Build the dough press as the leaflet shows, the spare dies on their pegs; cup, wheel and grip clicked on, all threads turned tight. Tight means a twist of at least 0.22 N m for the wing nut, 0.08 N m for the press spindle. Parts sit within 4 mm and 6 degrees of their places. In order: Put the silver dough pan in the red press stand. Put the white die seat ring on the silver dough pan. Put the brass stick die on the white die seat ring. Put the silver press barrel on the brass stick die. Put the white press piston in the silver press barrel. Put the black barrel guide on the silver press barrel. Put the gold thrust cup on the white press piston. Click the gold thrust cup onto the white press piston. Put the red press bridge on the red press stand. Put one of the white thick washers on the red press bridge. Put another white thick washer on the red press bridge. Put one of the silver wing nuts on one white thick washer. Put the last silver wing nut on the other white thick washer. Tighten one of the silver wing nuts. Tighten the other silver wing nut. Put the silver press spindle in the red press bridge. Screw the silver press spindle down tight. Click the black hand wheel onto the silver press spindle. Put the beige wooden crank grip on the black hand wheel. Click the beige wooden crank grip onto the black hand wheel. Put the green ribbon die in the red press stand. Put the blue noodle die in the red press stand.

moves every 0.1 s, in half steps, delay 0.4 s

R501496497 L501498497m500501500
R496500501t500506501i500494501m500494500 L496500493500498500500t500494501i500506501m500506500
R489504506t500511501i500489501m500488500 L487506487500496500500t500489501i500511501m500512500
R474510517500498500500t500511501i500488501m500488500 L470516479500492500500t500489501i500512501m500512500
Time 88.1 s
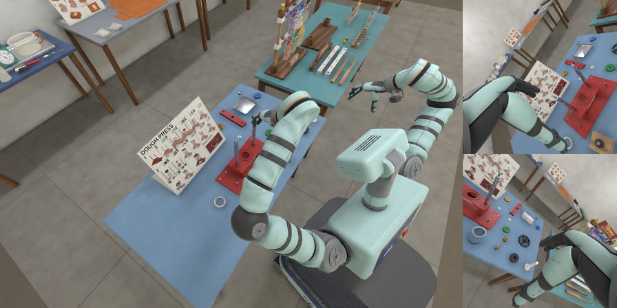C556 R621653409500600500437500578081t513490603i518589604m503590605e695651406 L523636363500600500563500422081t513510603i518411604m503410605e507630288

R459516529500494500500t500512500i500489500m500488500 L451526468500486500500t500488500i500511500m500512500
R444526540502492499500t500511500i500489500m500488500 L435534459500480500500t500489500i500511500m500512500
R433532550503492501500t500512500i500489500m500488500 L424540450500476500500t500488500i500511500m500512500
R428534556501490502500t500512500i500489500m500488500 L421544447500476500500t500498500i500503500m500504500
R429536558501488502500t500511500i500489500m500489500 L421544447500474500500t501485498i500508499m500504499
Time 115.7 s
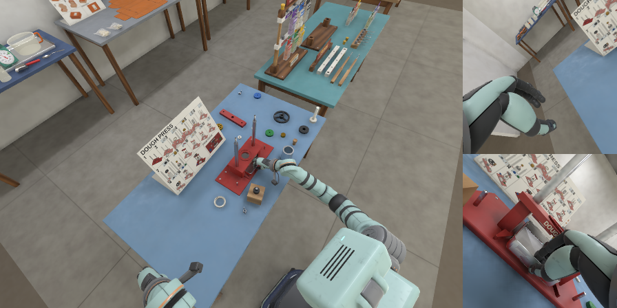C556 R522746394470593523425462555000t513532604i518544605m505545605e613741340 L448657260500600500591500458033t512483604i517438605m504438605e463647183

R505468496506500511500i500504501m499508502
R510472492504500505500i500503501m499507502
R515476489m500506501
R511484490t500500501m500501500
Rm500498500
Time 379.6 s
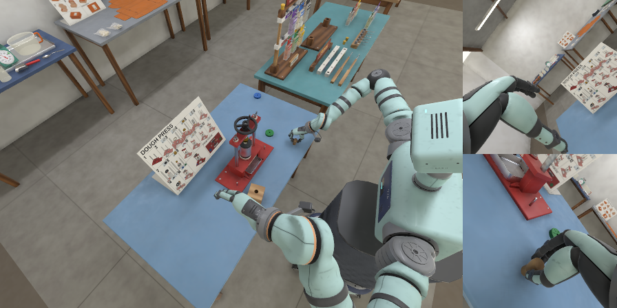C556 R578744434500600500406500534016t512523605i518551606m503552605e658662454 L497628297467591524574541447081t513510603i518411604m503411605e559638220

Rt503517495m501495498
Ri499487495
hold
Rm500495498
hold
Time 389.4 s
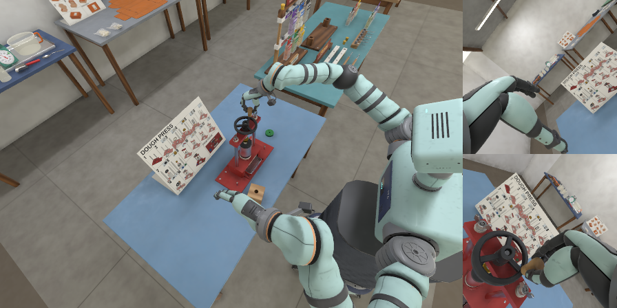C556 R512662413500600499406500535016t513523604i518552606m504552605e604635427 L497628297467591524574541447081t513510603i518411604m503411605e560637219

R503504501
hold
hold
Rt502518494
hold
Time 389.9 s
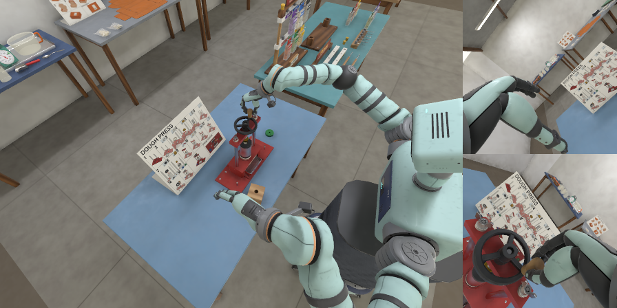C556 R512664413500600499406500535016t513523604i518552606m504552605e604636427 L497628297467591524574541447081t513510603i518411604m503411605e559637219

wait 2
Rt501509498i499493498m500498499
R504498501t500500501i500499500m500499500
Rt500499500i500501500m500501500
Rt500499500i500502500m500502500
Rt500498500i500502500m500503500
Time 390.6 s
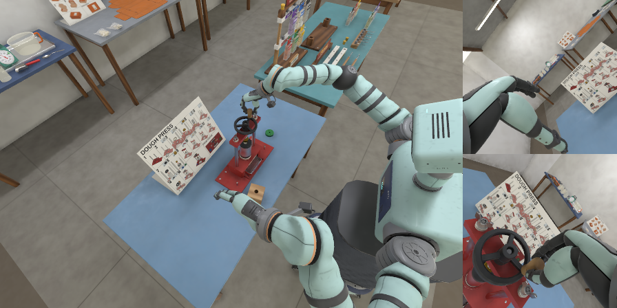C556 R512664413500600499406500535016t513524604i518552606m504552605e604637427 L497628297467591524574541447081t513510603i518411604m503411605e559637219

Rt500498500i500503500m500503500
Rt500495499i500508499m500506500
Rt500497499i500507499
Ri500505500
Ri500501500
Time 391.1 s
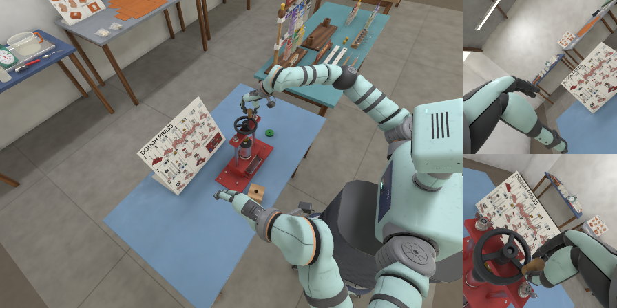C556 R512664413500600499406500535020t513521605i518554606m503554605e604637428 L497628297467591524574541447081t513510603i518411604m503411605e559637219

R503496501
R503492501t500500501
R504484499
R506474498
R504470501502500499500
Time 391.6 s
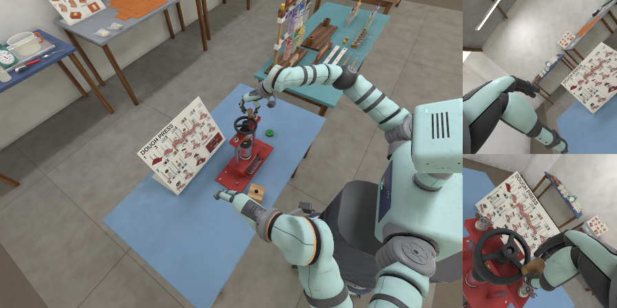C556 R512664413500600499406500535030t512518604i518561605m503560605e604637428 L497628297467591524574541447081t513510603i518411604m503411605e559637219

R504476501
R504484501
hold
hold
hold
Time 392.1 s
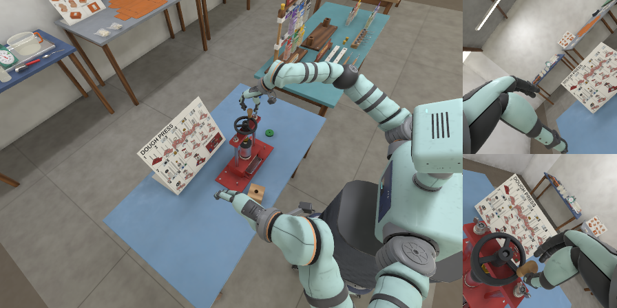C556 R512659413500600500406500535030t512518605i518561605m503560605e604635426 L497628297467591524574541447081t513510603i518411604m503411605e559637219

hold
Rt500504500i500498500m500498500
R503496503501500502500t500506500i500495500m500495500
R503498503t500506500
Rt500506500i500495500m500495500
Rt500505500i500495500m500495500
Rt500505500i500495500m500495500
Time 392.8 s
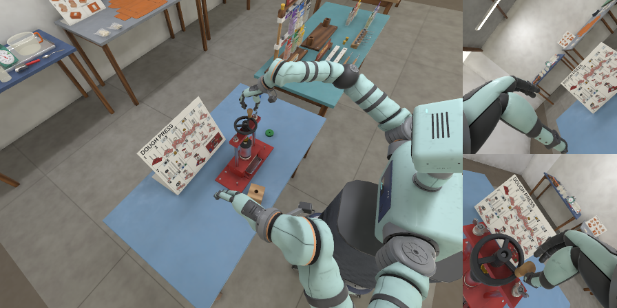C556 R512658413500600500406500535028t512519605i518560605m503559605e604634426 L497628297467591524574541447081t513510603i518411604m503411605e559637219

R504500499t500506500i500495500m500495500
Rt500506500i500495500m500495500
Rt500506500i500495500m500495500
R503498501t500506500i500495500m500495500
Rt500505500i500494500m500495500
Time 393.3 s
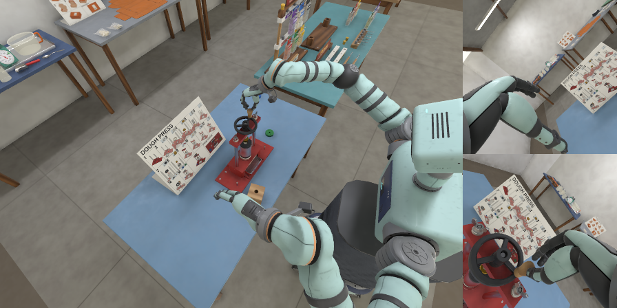C556 R512658413500600500406500535012t513527605i518552605m503552605e604634426 L497628297467591524574541447081t513510603i518411604m503411605e559637219

R504500501t500503499m500497500
R504502501t500506498i499496498m500498499
R503504501t501510496i499494497m500497498
R503506501t502516494i499490496m500496498
R503510501
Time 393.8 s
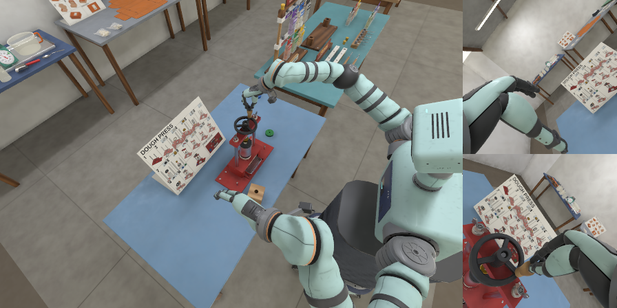C556 R512658413500600500406500535000t513535605i518545606m503544605e604634426 L497628297467591524574541447081t513510603i518411604m503411605e559637219

R501514504
R501518504
R501522502
R499526503t502513495i498492496
R499530503
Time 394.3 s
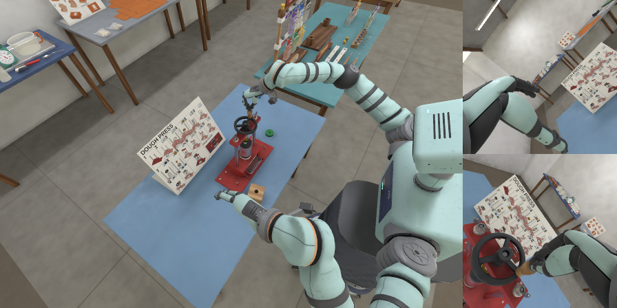C556 R513659413499600500406499535000t512538604i519543605m503542604e604635426 L498628297467591524574541447081t513510603i518411604m503411605e559637219

R499532504
hold
hold
hold
hold
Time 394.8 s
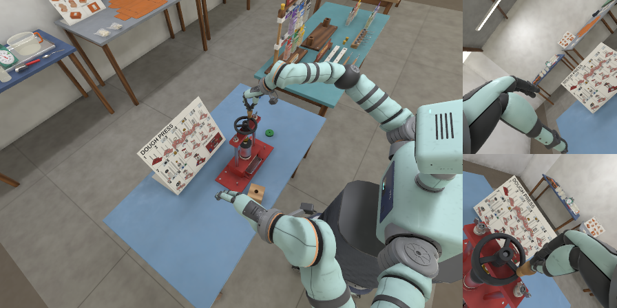C556 R513659413498600500406498535000t511538604i518543605m503542604e604635427 L498628297467591524574541447081t513510603i518411604m503411605e559637220

R498522507
R500512506
R499502504
R499492504
R503490503
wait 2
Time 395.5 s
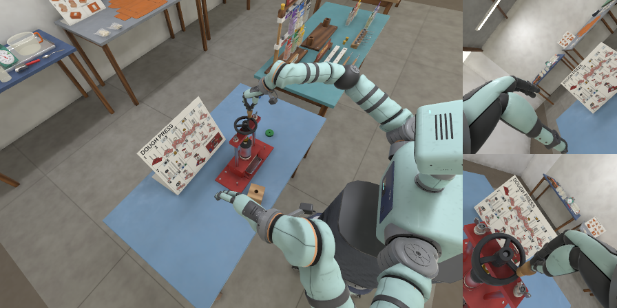C556 R513659413499600500406499534000t511538604i517543605m503542604e604635426 L498628297467591524574541447081t513510603i518411604m503411605e559637220

hold
hold
hold
Rt502509496i500494497m500499499
R503498501t502496500i500505500m500508501
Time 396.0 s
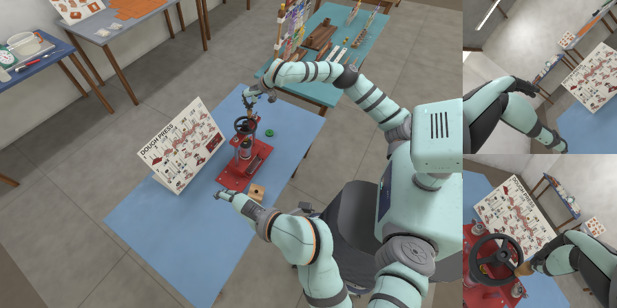C556 R512658413500600500406500535000t511539604i517543605m503542604e604634426 L497628297467591524574541447081t513510603i518411604m503411605e559637219

Rt501481501i501517501m500517501
Rt501476501i501520501m499519501
Ri500516500m500515500
hold
Rm501503500
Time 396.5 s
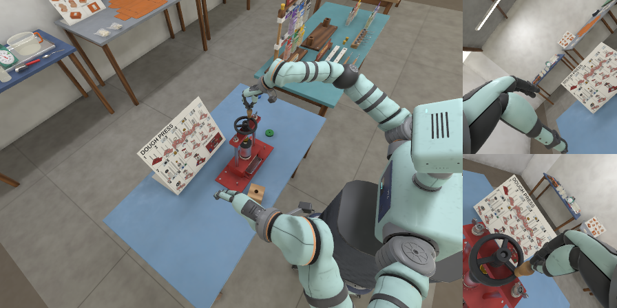C556 R512658413500600500406500535000t512538604i518545605m503544604e604634426 L497628297467591524574541447081t513510603i518411604m503411605e559637219

hold
hold
hold
hold
R503500501
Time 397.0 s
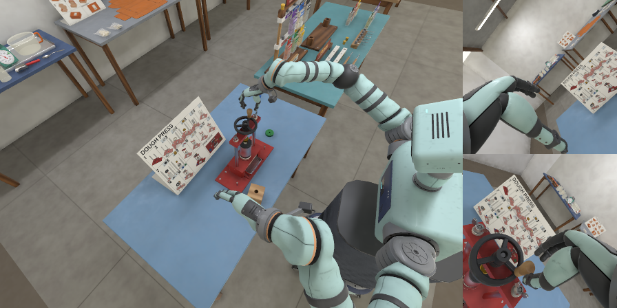C556 R512658413500600500406500535037t513515605i518564605m503564605e604634426 L497628297467591524574541447081t513510603i518411604m503411605e559637219

R503508501
R504522501
R504526501
R503518501
R503508501
R504502501
hold
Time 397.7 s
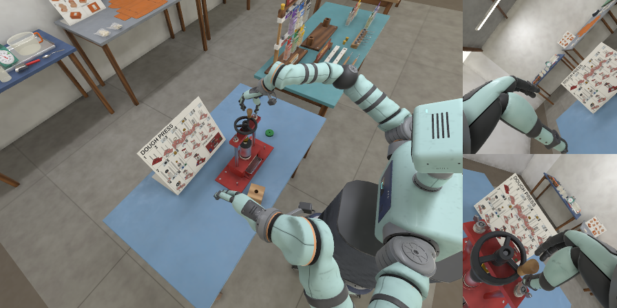C556 R512661413500600500406500535037t513515605i518565605m503564605e604635427 L497628297467591524574541447081t513510603i518411604m503411605e559637219

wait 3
Rt500506500i500496500m500495500
Rt500507500i500495500
Ri500495500m500495500
Rt500505500i500495500m500495500
Rt500505500i500495500m500495500
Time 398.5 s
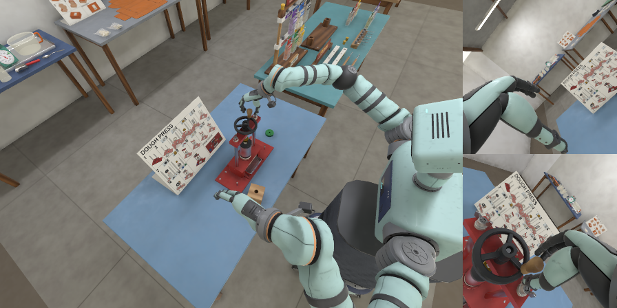C556 R512664413500600500406500535037t513515605i518564605m503564605e604637428 L497628297467591524574541447081t513510603i518411604m503411605e559637219

Rt500505500i500495500m500495500
Rt500505500i500495500m500495500
Rt500502499i500499499m500499499
Rt500506498i500497499m500498499
Rt501511496i499494498m500497498
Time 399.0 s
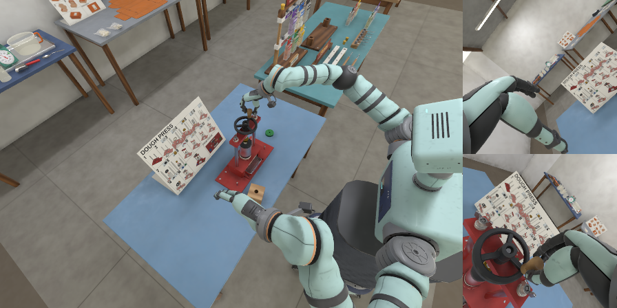C556 R512664413500600500406500535021t513523605i518557605m503556605e604637428 L497628297467591524574541447081t513510603i518411604m503411605e559637219

Rt501512496i499493498
Rt501511497
Ri500493498m500496499
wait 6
R503492501
hold
R504492499
hold
hold
hold
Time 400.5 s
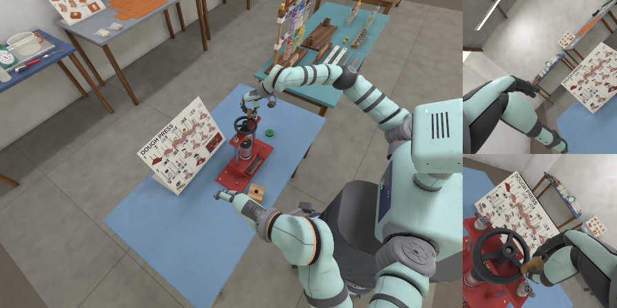C556 R512663413500600500406500535018t513524604i518555605m503554605e604637428 L497628297467591524574541447081t513510603i518411604m503411605e559637219

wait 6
R508494499500512500500
R511494496500522500500
R511496496500522500500
R513496496500522500500
R513496496500520500500
R511496496500516500500
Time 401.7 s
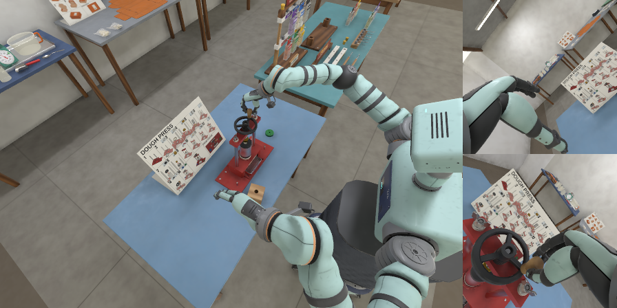C556 R513663413500600500409500540017t513525604i518556605m503555606e604636427 L497628297467591524574541447081t513510603i518411604m503411605e560637219

R509496497500514500500
R509498497500510500500t501508498i499491498m501494497
hold
R508496497500502500500
hold
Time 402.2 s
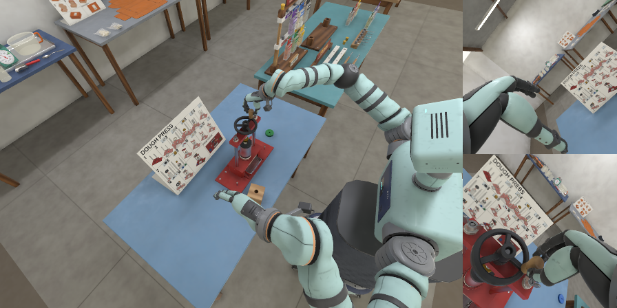C556 R514663412500600500417500556017t512526604i519557605m503556606e604633426 L497628297467591524574541447081t513510603i518411604m503411605e560637219

hold
hold
hold
hold
hold
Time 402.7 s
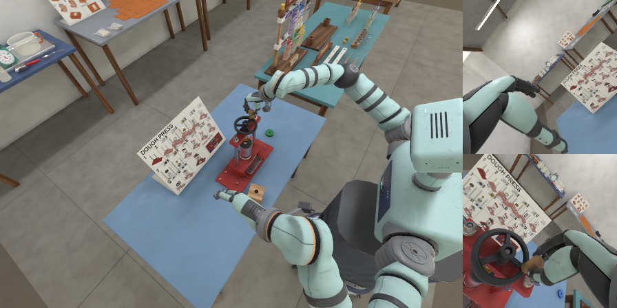C556 R514664412500600500420500559017t512527604i519557606m503556605e603633425 L497628297467591524574541447081t513510603i518411604m503411605e560637219

hold
hold
hold
hold
hold
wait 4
